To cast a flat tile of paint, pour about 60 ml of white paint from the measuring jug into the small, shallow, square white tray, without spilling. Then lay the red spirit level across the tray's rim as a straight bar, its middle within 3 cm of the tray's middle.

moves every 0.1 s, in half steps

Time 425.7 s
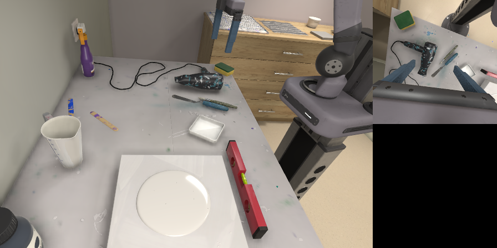C540 R544579474500600500529500404128e608493436

hold
R500504500
R500516500e500516500
R500532500e500534500
R500544500e500544500
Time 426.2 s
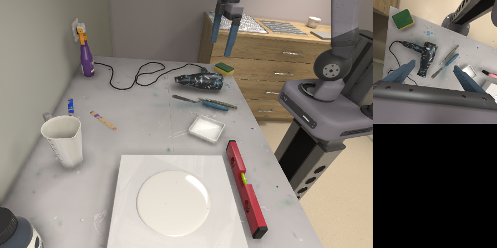C540 R544584474500600500529500404128e608496436

R500552500e499544502
R500552500e499542502
R500544500e500542500
R500540500e500542500
R500540500e500542500
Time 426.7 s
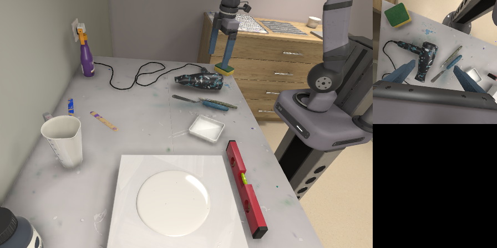C540 R544597474500600500529500404128e607508436

R500540500e500542500
R500542500e500542500
R500538500e500542500
R500530500e503540499
R500516500e503526499
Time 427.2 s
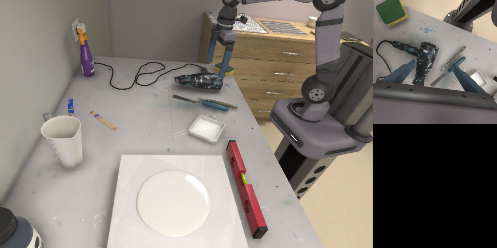C540 R544607474500600500529500404128e608519436

hold
hold
hold
hold
R495500496497504503500
R490498489495508506500
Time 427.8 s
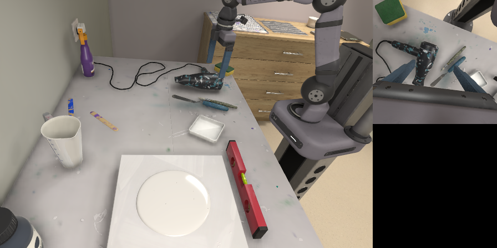C540 R544607473499600499528499404128e608520436

R482496481491516511500
R474494471484524515500
R464490462478534521500
R458488452472538523500
R455490449469540521500
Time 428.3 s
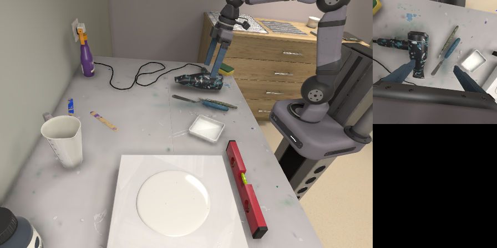C540 R537605466484598487508489401128e611519435

R453490448466542517500
R454490446465540515500
R454490446463540514496
R455492445462540511500
R455494445461538509497
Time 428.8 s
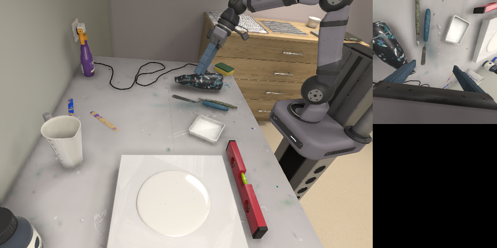C540 R524602450460585466472453416124e612519435

R454494442458538505500
R454494442457538503497
R452496441458536501500
R452498441457534498497
R451500438456534495500
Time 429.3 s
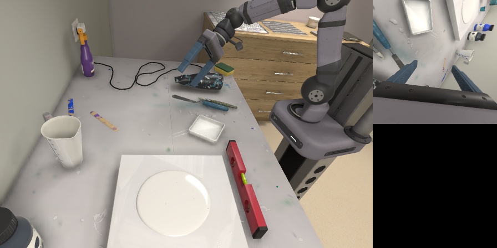C540 R511601434444568452450427454115e609520435

R450502436457534494497
R448502435458532492500
R448504435457530489496
R446508434456530487500
R444512431456530487500
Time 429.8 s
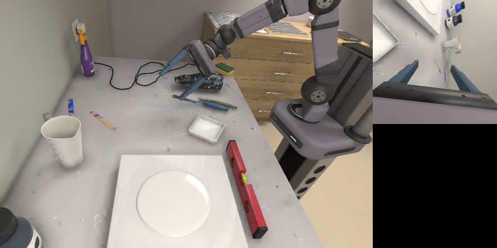C540 R497602417435553446436423503108e602522433

R441514427458530486500
R439516426459528484496
R437518426457528483500
R433522424457528483500
R430524422460526482500
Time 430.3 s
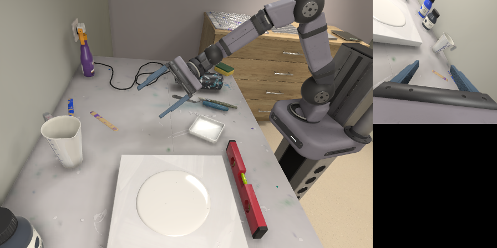C540 R480606397427542445432445548104e589528428

R427528423462524483500
R423530423462524483500
R420532424461526485500
R419534426462524487500
R419536431463522490500
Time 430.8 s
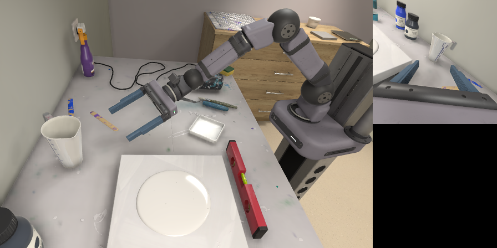C540 R459615377422535448440479577104e573543418

R426532440468518492500
R439526451476514496500
R458516468483510499500
R473508481489506500500
R488502492
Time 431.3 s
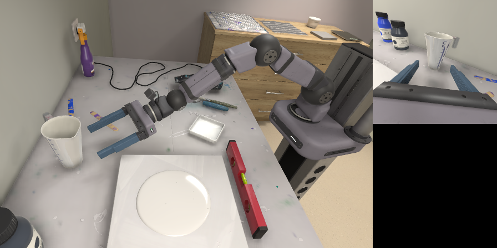C540 R445621365418528451449500586104e564557411

R496500498499502502500
hold
hold
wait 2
R497498501
hold
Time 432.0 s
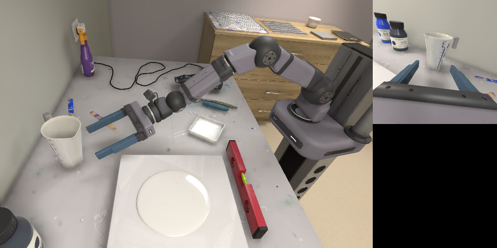C540 R444621365417528452450500586104e564558411

hold
hold
R491498496
R481494489
R466486483
R455478478
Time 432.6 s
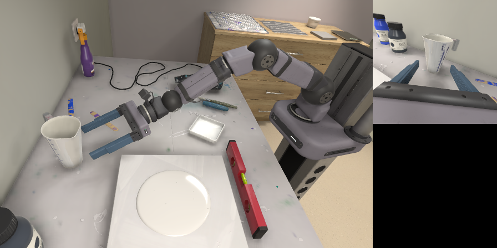C540 R440620363417528452450500586104e562561410

R450482475
R451492473
R459498475
R467498481
R477498487
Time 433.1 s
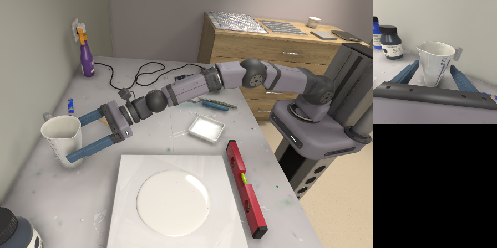C540 R428617357417528452449500586104e558576407

R484500493
hold
hold
R500498500
R500500500500500500460
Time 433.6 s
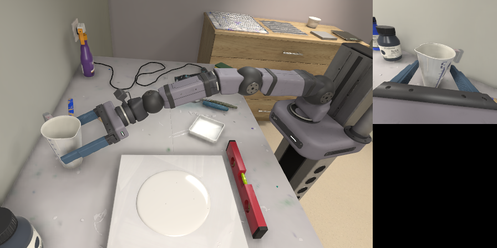C540 R426617356417528452450500586104e557581406

R500500500500500500460
R500500500500500500460
R499500502500500500490
R499500502500500500490
R499500502500502500490
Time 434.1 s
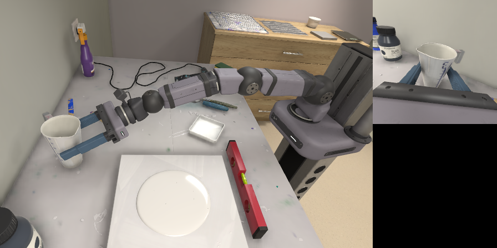C540 R426617355417528451450500586077e557581406

hold
R500500500500500500500
hold
hold
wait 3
R501502498
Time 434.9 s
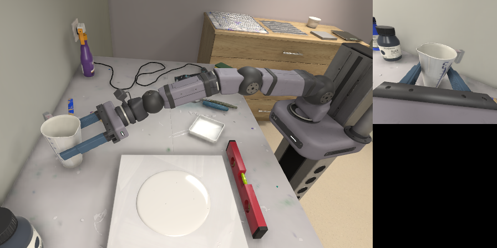C540 R426617356417528452450500587077e557581406

hold
hold
R501494498
R501486498
R504464502
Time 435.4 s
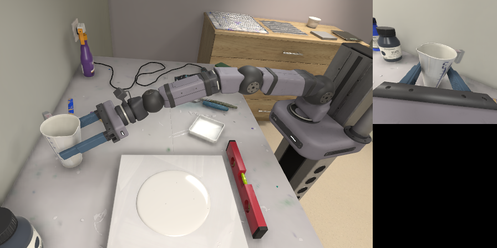C540 R426615355417528452450500587077e558580406

R510446507500498500500
R528430517500494500500
R547426528500490500500
R568442539500484500500
R584468547500480500500
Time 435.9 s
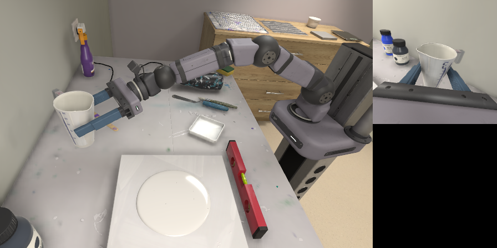C540 R436600361420528446444500583077e563558411

R592488550500480500500
R595496552500480500500
R595498552500478500500
R595498552500478500500
R597500553500478500500
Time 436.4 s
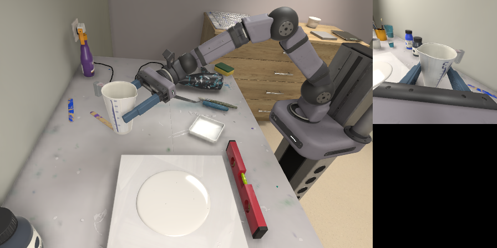C540 R463598376432527431429500570077e574540423

R598500551499478497500
R597500553499478497500
R595500552500478500500
R598500551500478500500
R598500551500478500500
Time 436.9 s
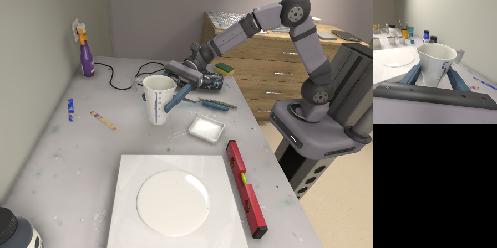C540 R490598390447528420417500556077e584532433

R597500553500478500500
R597500553500478500500
R596500550500478500500
R591500546498480499500
R577500539498484499500
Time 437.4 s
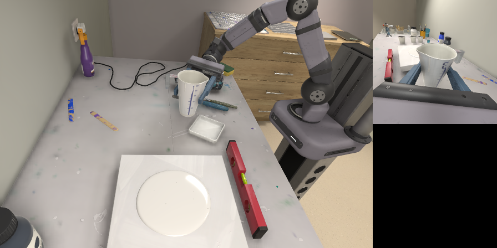C540 R514598403461527412408500540077e592529441

R562502532500486500500
R543502522500490500500
R525500513500494500500
R510500507500496500500
hold
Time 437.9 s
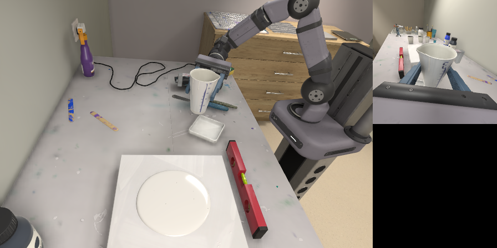C540 R523599407467527410406500534077e594528444

R500500500
hold
hold
R497498503504500506500
R491496505509500515500
R489496506512500523500
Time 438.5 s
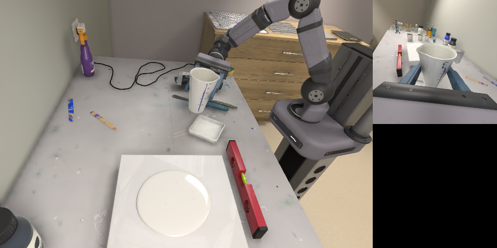C540 R521598408465529411406491534077e594528443

R488500508513500525500
R490504508514500526500
R490506508515500529500
R490508508515500531500
R491512509515500529500
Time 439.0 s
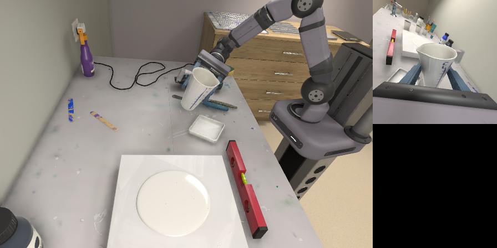C540 R518600410457530415413462531077e596527443

R492516507515500529500
R493516506517500530500
R493518506517500530500
R496518505515500529500
R496520505515500531500
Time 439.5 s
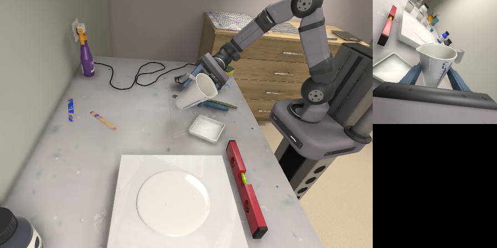C540 R517605412449530419427436523077e596527443

R497520503515500531500
R497520503517500530500
R497522501517500530500
R497520501515500529500
R500518500515500529500
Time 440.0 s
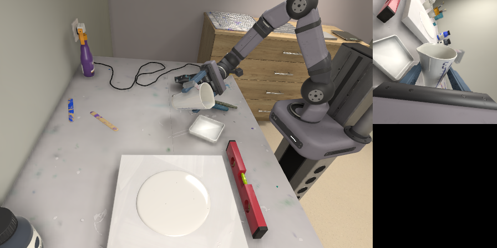C540 R516610412440526424448415512077e594529445

R503516499516500532500
R503514499516500532500
R503510499513498525500
R503508499511498518500
R503502499509500515500
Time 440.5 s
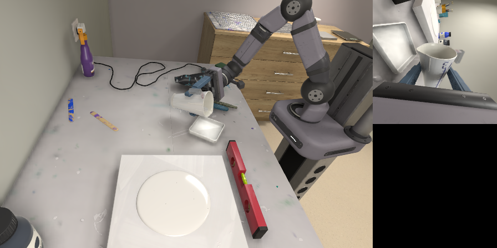C540 R516613412435521427469405500077e591531447

R503498497507500514500
R503496497507500514500
R503496499506500511500
R503494499506500511500
R503492499506500511500
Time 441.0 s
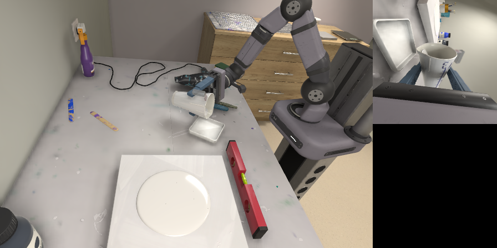C540 R517612412433517428481402495077e591531447

R503492499504500511500
R503494497505500509500
R503494499505500509500
R503492499505500509500
R503494499505500509500
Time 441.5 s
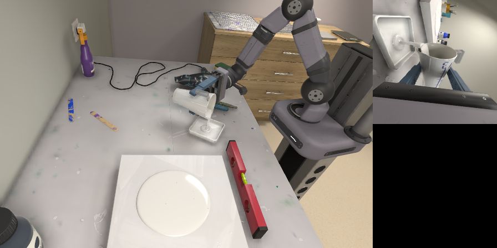C540 R518611411432515429488401491077e591531447

R503494499503500508500
R503496499503500508500
R503496499502500505500
R501496498503500503500
R501496498503498503500
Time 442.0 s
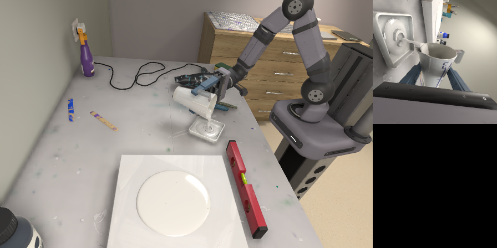C540 R518610411431513429494401488077e592531446

hold
hold
hold
hold
hold
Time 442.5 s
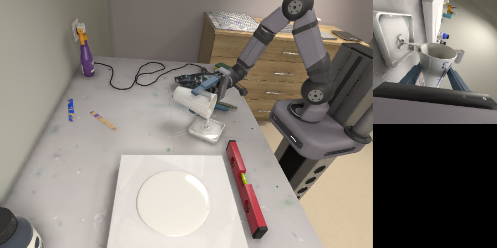C540 R518609411431513429495401487077e592531446

hold
hold
hold
hold
hold
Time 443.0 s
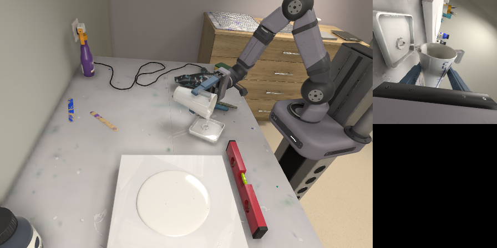C540 R518609411431513429495401487077e592531446

hold
hold
hold
hold
R499502502497502497500
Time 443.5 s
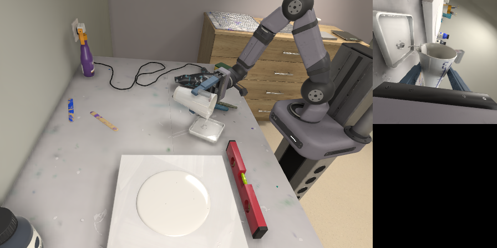C540 R518609411431513429495401487077e592531446

R497506501494502493500
R497510503492500488500
R494512504491500481500
R494512504488500477500
R495512502487500475500
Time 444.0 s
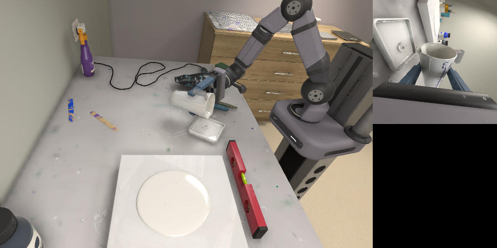C540 R517612412433517428479402496077e591531447

R495508502486500474500
R494500504487500475500
R497494503488500477500
R497492501489500480500
R497492501491500485500
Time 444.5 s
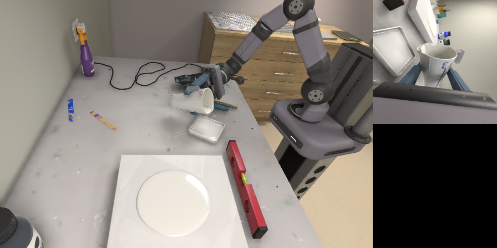C540 R516612412437523425460409506077e592530446

R500494500493500490500
hold
hold
hold
R500500500501500498500
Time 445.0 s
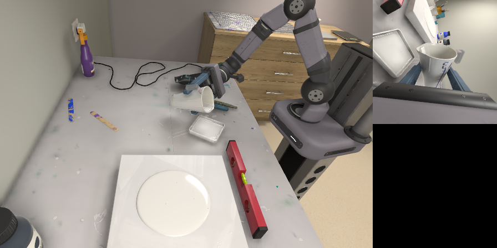C540 R516611412438523425456411509077e592530446

hold
hold
hold
hold
R500500500
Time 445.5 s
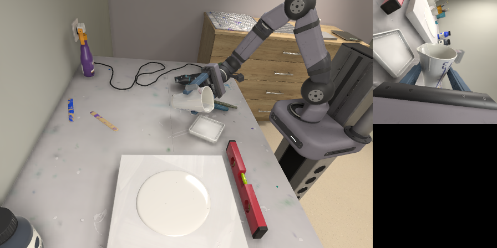C540 R516611412439524425455411508077e593530445

hold
hold
hold
hold
hold
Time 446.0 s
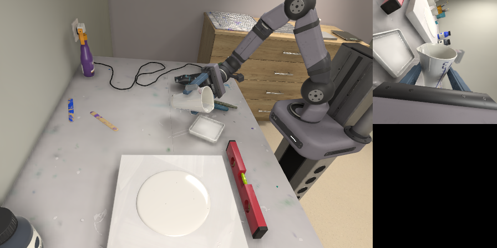C540 R516611412439524425455411508077e593530445

hold
hold
hold
hold
hold
